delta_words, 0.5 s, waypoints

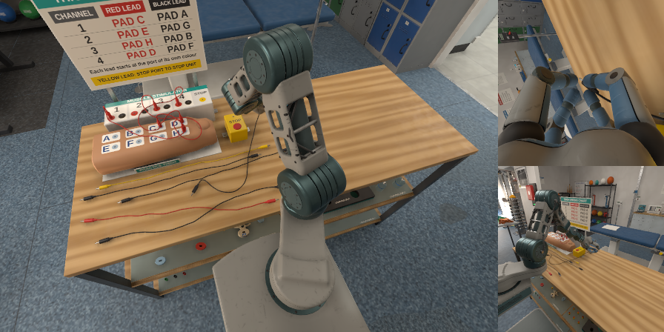R 68 612 743, 26 61 75, -84 53 -14, 20, tips 0 -20 156, 18 0 156, 0 19 156, -15 0 155. Base. Head -18 56. Camera 1526, 0 83 56, 100 0 0

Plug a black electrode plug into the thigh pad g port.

R left 33 up 97 near 20 tipaway 3 cw 9 tipleft 15 close 2t500500500i498500499m500498500r500500500 B500500500 E501500
